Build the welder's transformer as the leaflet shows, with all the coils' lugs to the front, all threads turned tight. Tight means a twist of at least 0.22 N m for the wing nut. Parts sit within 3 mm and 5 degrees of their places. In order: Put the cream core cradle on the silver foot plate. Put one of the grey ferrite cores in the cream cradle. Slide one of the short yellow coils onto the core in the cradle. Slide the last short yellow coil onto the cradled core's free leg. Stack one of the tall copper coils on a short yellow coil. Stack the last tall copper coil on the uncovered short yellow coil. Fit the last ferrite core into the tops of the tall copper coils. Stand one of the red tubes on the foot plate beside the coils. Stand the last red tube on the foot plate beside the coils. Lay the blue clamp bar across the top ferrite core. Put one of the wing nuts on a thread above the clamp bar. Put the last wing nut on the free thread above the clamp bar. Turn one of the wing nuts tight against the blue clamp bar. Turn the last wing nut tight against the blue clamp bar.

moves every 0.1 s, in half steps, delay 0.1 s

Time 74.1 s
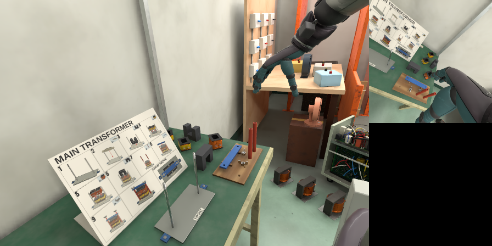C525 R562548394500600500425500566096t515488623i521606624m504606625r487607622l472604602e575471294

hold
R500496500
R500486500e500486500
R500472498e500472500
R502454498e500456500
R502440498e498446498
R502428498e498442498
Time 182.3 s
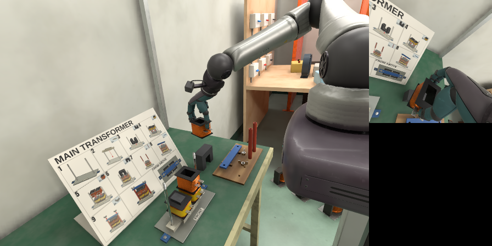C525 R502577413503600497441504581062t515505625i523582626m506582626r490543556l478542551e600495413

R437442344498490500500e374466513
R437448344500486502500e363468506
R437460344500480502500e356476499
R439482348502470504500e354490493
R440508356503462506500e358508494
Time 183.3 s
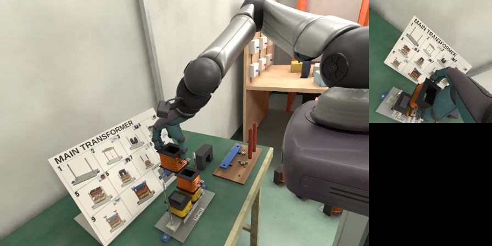C525 R479575362500600500419500559062t515505625i523582626m506582626r490543556l478542551e552494415

R503614492e459584504
R502592496e472570504
R502568498e480552500
R502538498e488530499
Re494512499
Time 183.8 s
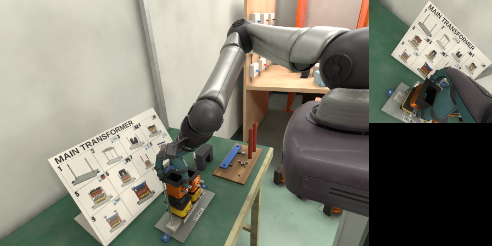C525 R478595359499600500417500556062t515505625i523582626m506582626r490543556l478542551e544509416

hold
hold
hold
Rt499524498i500488499m500488497
hold
R504496500
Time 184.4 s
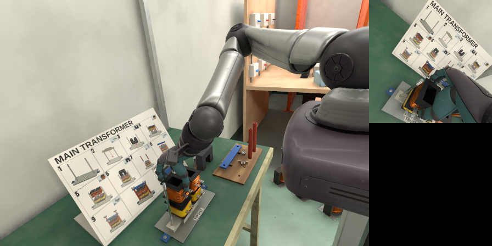C525 R478598359499600500417499556062t515505625i523582626m506582626r490543556l478542551e543510416

R506496503
hold
hold
Rt502524498
hold
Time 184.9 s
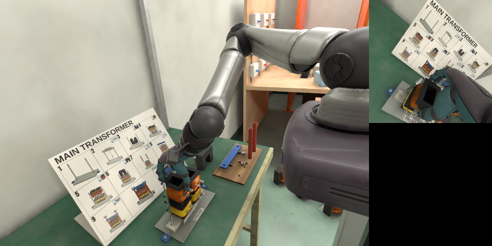C525 R478598360499600500417499556062t514505624i524582626m506582626r490543556l478542551e543510416

hold
R500500498
R500502498500502502500
R500504496
R500504498
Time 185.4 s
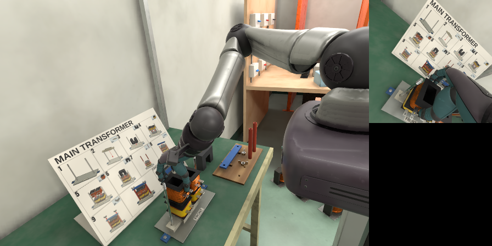C525 R478599360499600500418499557062t515505624i524582626m506582626r490543556l478542551e543510416

R500506498
R502510500
R502514500
R502518500
hold
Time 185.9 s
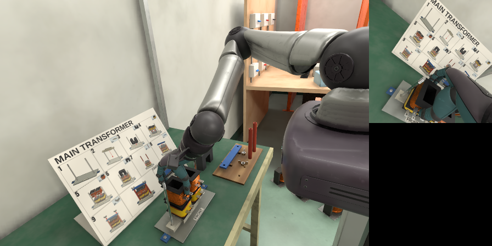C525 R478601360498600500418499557062t515505624i524582626m506582626r490543556l478542551e542512416

R502506498
Rt503524498
hold
hold
R502500500t501522499i499489499m500489498
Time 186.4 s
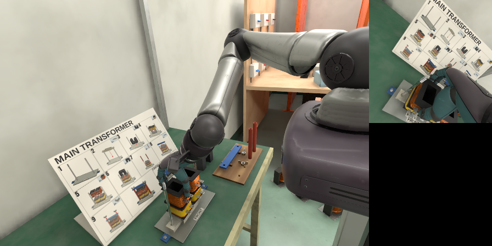C525 R478603359498600500418499557062t516505625i524582626m506582625r490543556l478542551e542514416

Rt500510500i499495499m500495499
R502500500t499500500i500501500m500501500
Rt500497500i500503500m500503500
Rt500496500i500505500m500505500
Rt500492500i500512500m500513500r500499502l500499501
Rt499494500i500510500m500511500r500498506l501498505
Rt499499500m500507500r500499504l500499504
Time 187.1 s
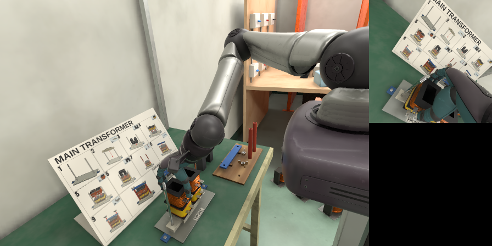C525 R478603359498600500418499557079t516497625i524592626m506591626r490542557l478541552e542514416

Rr501497504l501498504
Rt500503500r500498504l501498503
Rl501499504
Rr500500502
Rr500501502
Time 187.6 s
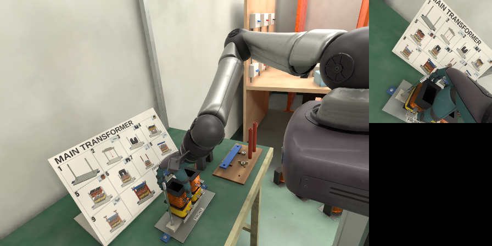C525 R478603359498600500418499557081t515499625i524595626m506595625r490539564l479539558e542514416

hold
hold
R502486500r500500501
R502472500t500506500i500495500m500494500
R505446507t500511500i500489500m500488500e524466504
R511424515t500508500i500494500m500493500
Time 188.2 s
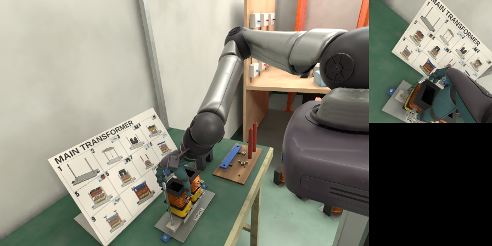C525 R478601360498600500418499557076t515502625i524592626m506592625r490540566l479539559e542512416

R519404536i499500500m500500499r500500499
R531396559t500508500i500497500m500497500r500501498l500500498e610404510
R543400586t500509500i500495500m500495500r500500497e648402507
R553412607t500502500i501496500m500496500r500500501l500500501e675408497
R559436624t500502500i500499500m500498500e684424486
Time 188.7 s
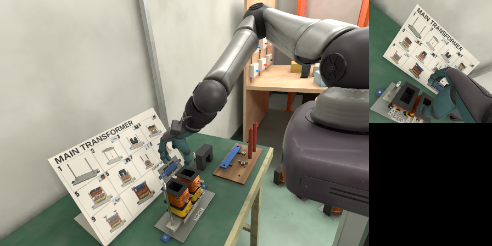C525 R482583369498600500418499557055t515514625i524584626m506584625r490540564l479539558e557498418

R562462634t500496500e679442476
R562492642500500498500e661468474
R559516646e637490474
R556542643m500501500e608510479
R552564637e585530489
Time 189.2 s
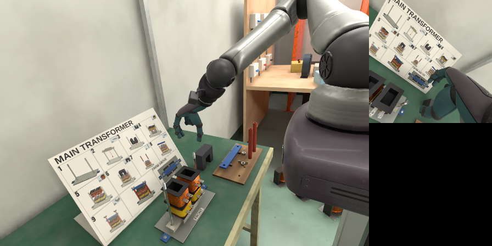C525 R494579395499600500418500557058t515511625i523584626m506583625r490540566l479539560e589488414

R547586627e562552499
R542602618e543568508
R537610604e529576513
R530606589e519576514
R522586564502500498500e509564513
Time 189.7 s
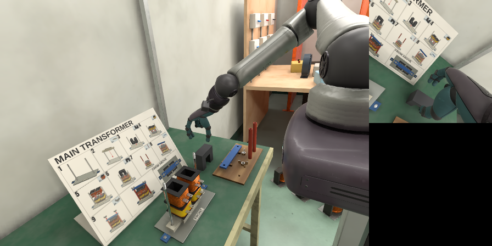C525 R502596419499600499418500557058t515510625i523584626m506584625r490540566l479539560e601496414

R516564544e507552509
R510538523e506530505
R505518510
hold
hold
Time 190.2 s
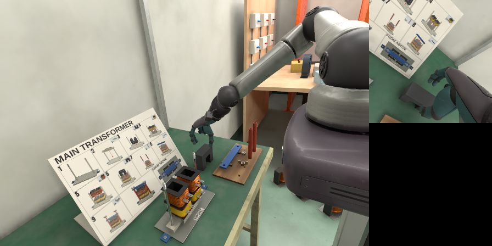C525 R505606426500600500418500557058t515510625i523584626m506584625r490540566l479539560e603506415

hold
hold
hold
R500498496
R498498496
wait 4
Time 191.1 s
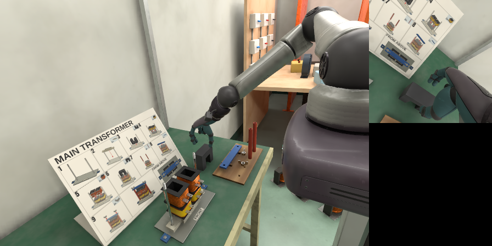C525 R504606426500600500418500557058t515510625i523584626m506584625r490540566l479539560e603506415

R500506498
R500516498
R500536498
R500552498t500505500i500496500m500495500
R500554498e503556506
R502544498i500496500m500495500e506552503
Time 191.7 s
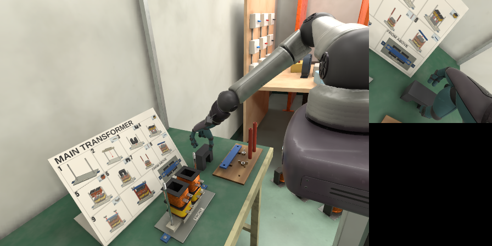C525 R504612426500600500418500557054t515512625i523582626m506581625r490540566l479539560e602510416

R502528496t500504500i500495500m500495500e506538501
Rt500504500i500495500m500495500e502518500
R500504498i500495500m500495500
Rt499504500i500494500m500495500
Rt499504500i500494500m500495500
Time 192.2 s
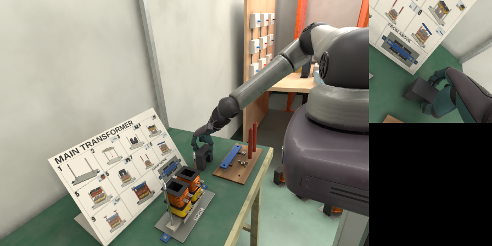C525 R505617426500600500418500557041t516518625i523575626m506574625r490540566l479539560e603516416

Rt500505500i500494500m500495500
Rt500505499i500496499m500497499
Rt501518496i499491498m500492497r500500498l500500498
Rt503530491i498485496m499486495r500500497l501500497
Rt503534489i498483495m499484494
Rt503534488i498481495m499483494r500500497l501501497
Rr500500497
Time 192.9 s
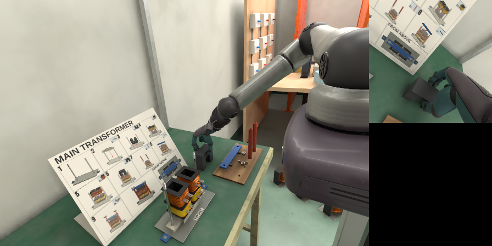C525 R504617426500600500418500557034t515522624i523571625m506571625r490540563l479539557e603516417

Rm500483494l500500498
Rr500500497l500500498
hold
Rr500501497l500501498
hold
Rr500501498l500501498
R500496498
R500486496
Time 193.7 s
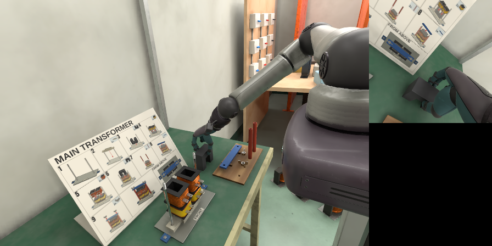C525 R504617426500600500418500557034t515522624i524571626m507571625r490541557l478541552e603516416

R497470494r499501499l500501499
R491442487e496452498
R482408480500500502500e488424495
R471380469t504534488i498481494m499482493r500502499e479400492
R461356458e469380485
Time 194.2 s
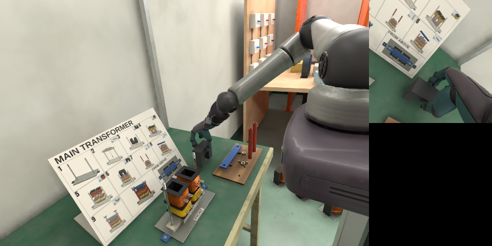C525 R503609425500600500418500557034t515522624i524571626m507571625r490542556l478542551e602511416

R453350444e462376481
R452352432e460384476
R451366413498498500500e456400476
R453380399e452408476
R454392384e444424479
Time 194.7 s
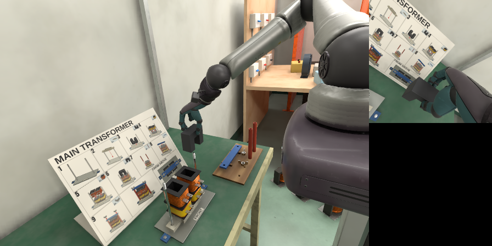C525 R494583414499600500418500557034t515522624i524570626m507571625r490543556l478542551e596490413

R455402374e434430478
R456408366
R458416366
R463434368500498500500e415454480
R473462373
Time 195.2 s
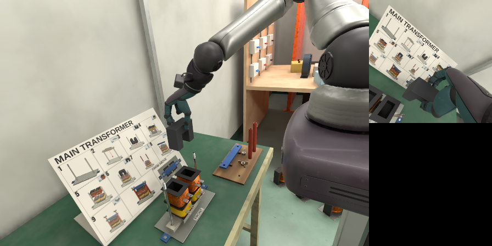C525 R485566390499600499418500557034t515522624i524570626m507571625r490543556l478542551e584476410

R488506385
R499544400
R507576420502500500500e394548519
R511586439
R511578461
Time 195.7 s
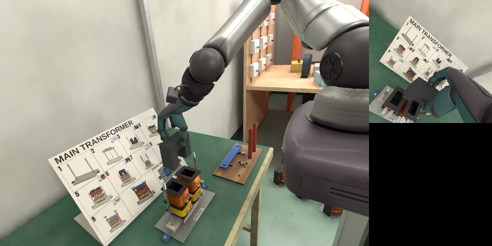C525 R482571370500600500417500556034t516522624i524570626m507570625r490543556l478542551e566476410

R508558477500498500500
R505532488
hold
hold
hold
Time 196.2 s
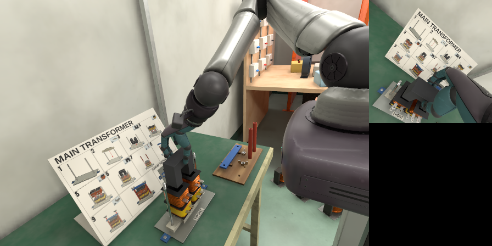C525 R483581366500600500417500556034t516522624i524570626m507570625r490543556l478542551e555484413

hold
hold
hold
R504494500
R504494502
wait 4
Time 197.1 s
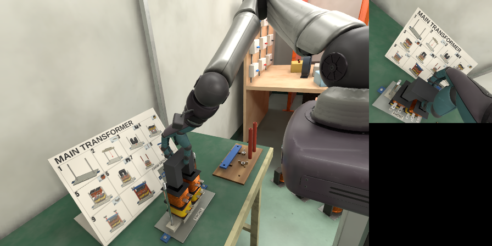C525 R483581366500600500417500556034t516522624i524570626m507570625r490543556l478542551e556485413

R502494498502502498500
R502498498
R502504498
R502510498502502500500
R502514498
R502516498e488526505
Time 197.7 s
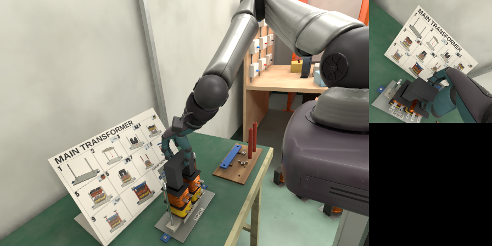C525 R483583366501600501417500556034t516522624i524570626m507570625r490543556l478542551e554485413

R502512498e493522505
Re498514504
hold
hold
hold
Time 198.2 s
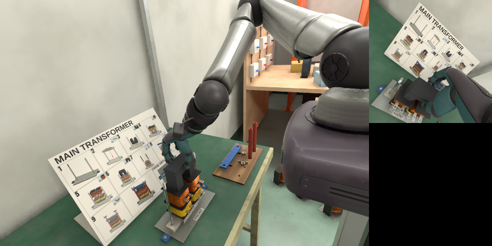C525 R483585366501600501418500557034t515522624i524570626m507570625r490543556l478542551e552489414

hold
R502506500
R502522500
R502538500
R502546498
R502538498
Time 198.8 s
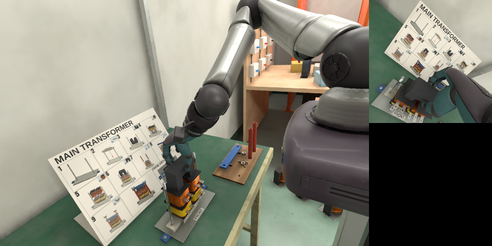C525 R483589366500600501418500557034t515522624i524570626m507570625r490543556l478542551e551491414

R502526498
hold
hold
hold
hold
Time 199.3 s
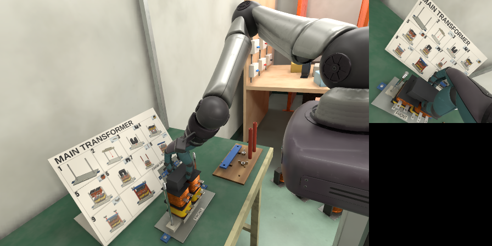C525 R483595366501600501418500557034t515522624i524570626m507570625r490543556l478542551e548496415

hold
R502498500t502526492i498486496m499487495
Rt501509498i499495499m500495498
Rt500499500i500501500m500501500
Rt500497500i500503500m500503500
Rt500496500i500505500m500505500
Rt500489499i500512499m500513499r500498504l501498502
R502500498t500491500i500509500m500509500r500499503l500499503
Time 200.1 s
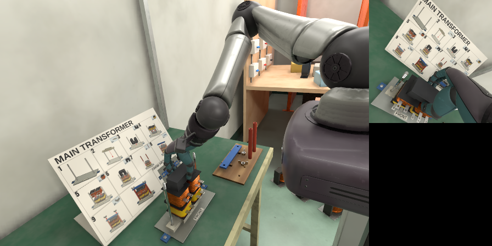C525 R483595366500600501418500557040t515518624i524574626m507574625r490543556l478542551e548496415

Rt500495500r500498507l501498506
Rr500500504l500499504
Rt500502500i500499500m500499500r500499503
Rr500500502l500500502
Rr500500502
Rr500500502
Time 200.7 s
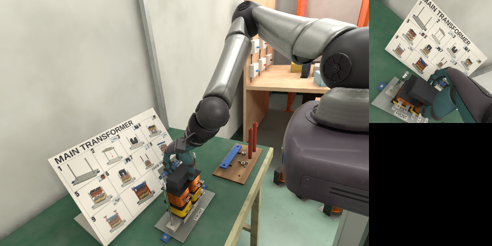C525 R483595366500600501418500557055t515511624i524582626m507582625r490541563l478540557e548496415

Rr500500502l501500501
hold
Rr500499501l500500501
Rr500499501
R502496500
R502486500e508494501
R502472500t500506500i500494500m500494500e512480497
R504446500t500504500i500498500m500498500e525456492
R508424503t500514498i499493499m499493498r500500498l501500499e537434485
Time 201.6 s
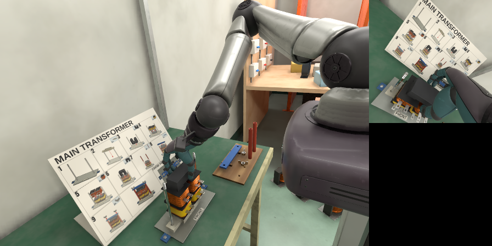C525 R483593366500600501418500557053t515512624i524581626m507581625r490540566l478540559e549495415

R519412514502504496500t500504500i500494500m500495500r499500500l501500500e554418481
R536416529507508495500t500503500i500495500r500500501e566414478
R564438554511514491500t500501501i501496500m500497501r500500501e579420475
R586462576517518487500t500509499i500496499m500496499r500500499e586432477
R606482594522522484500t502522495i499489498m499490497r500500497l500500498e590444480
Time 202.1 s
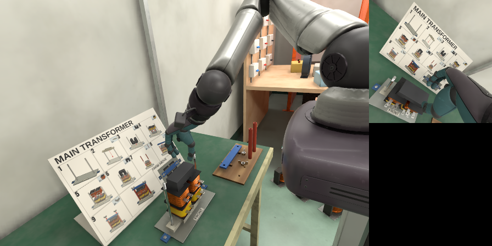C525 R487579370503600504419500559037t515521624i524573625m507573625r490540566l479540559e558481412

R615494605523526484500t500504500i500498500m500497500r500500499l500499500e588456478
R623502609523536486500t499493501i500503501m500502501r500500501e584464481
R625506609523546490500e576476483
R629508610522562498500l500500501e569492490
R629512608520574506500e571506496
